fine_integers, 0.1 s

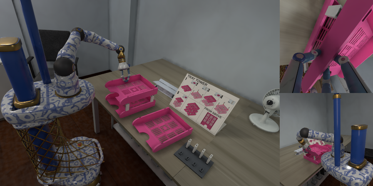R 505 110 157, 5 -47 -88, 11 -87 48, 10, tips 0 -24 148, 5 3 147, -7 4 147. Base. Camera 47 -951 822, 41 72 -56, 89 -44 10
50531,11021,15708,26407,1654,291,959,0,-2444,14751,512,329,14730,-676,402,14694,0,0,0

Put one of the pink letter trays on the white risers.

50539,11029,15487,26324,1651,297,0,0,-1639,14485,-383,-218,14206,103,-54,14270,-2,18,0
